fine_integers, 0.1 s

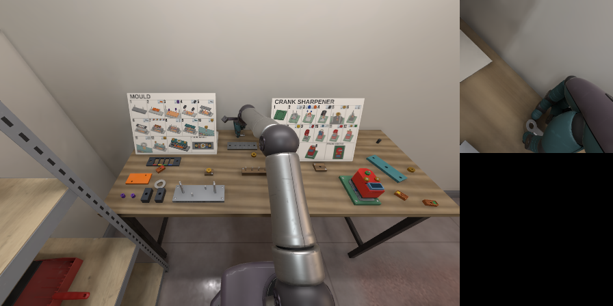R 805 112 795, 1 0 -100, 98 20 1, 10, tips 15 30 124, 15 65 126, 7 43 74, -10 40 66, -21 39 60. Base. Head 0 45. Camera 25 154 1417, 71 0 -71, 0 -100 0
80468,11243,79504,19805,24346,88,955,1495,2966,12424,1487,6509,12565,671,4332,7411,-1003,4009,6649,-2087,3909,5953,0,0,0,15,7820

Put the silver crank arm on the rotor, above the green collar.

80411,11227,79364,19816,24363,49,319,1495,3366,12424,1578,5990,12559,665,4334,7418,-1016,4091,6609,-2051,3910,5949,-1,-9,0,15,7822
